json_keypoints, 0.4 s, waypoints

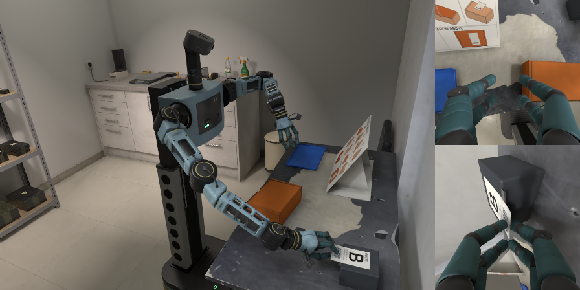R 714 -234 86, 70 59 -41, -47 -6 -88, 0, tips 19 -7 131, 19 8 132, -19 8 132, -19 -6 132. L 421 214 227, 42 -14 -90, -6 -99 12, 34, tips 18 25 131, 19 -25 131, -19 -26 131, -19 25 132. Base. Camera 852 -1105 856, -49 77 -41, 86 51 -7
{"right": {"points": [630.4, -304.8, 134.5, 719.0, -233.7, 94.4, 709.6, -234.9, 76.7], "thumb": [18.6, -7.4, 131.5], "index": [18.6, 7.9, 132.1], "middle": [-18.6, 7.7, 131.7], "ring": [-18.6, -5.9, 131.8]}, "left": {"points": [371.2, 230.6, 335.0, 419.5, 187.2, 230.5, 423.0, 241.1, 223.8], "thumb": [18.4, 25.5, 131.4], "index": [18.6, -25.1, 131.5], "middle": [-18.6, -25.7, 130.7], "ring": [-18.6, 25.3, 131.5]}, "base": [0.0, 0.0, 0.000]}

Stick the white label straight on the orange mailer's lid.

{"right": {"points": [630.9, -304.7, 134.4, 719.4, -233.6, 94.3, 710.0, -234.7, 76.7], "thumb": [18.5, 25.8, 107.5], "index": [18.6, -37.2, 90.9], "middle": [-18.6, -33.9, 93.7], "ring": [-18.6, 36.3, 92.0]}, "left": {"points": [370.9, 230.9, 334.7, 419.0, 187.7, 230.0, 422.5, 241.6, 223.5], "index": [18.6, -25.2, 131.4], "middle": [-18.6, -26.0, 130.7], "ring": [-18.6, 25.2, 131.6]}, "base": [-0.1, 0.6, 0.000]}
